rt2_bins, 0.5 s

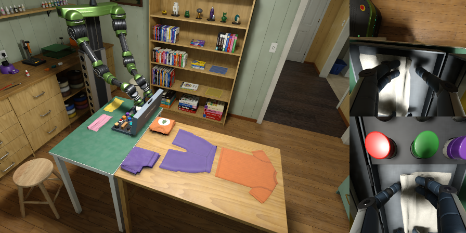R 729 -154 829, -1 -1 -100, -92 -39 1, 31, tips 0 -25 145, 12 24 146, -12 23 146. L 680 6 828, -1 0 -100, 95 31 -1, 32, tips 0 25 145, 12 -24 147, -12 -24 147. Base. Camera 1856 -1167 1895, -48 66 -58, 78 62 6

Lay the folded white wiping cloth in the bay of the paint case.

0 127 128 127 128 128 128 191 128 128 128 128 128 128 128 128 128 127 128 127 128 128 128 191 128 128 128 128 128 128 128 128 128 128 128 128
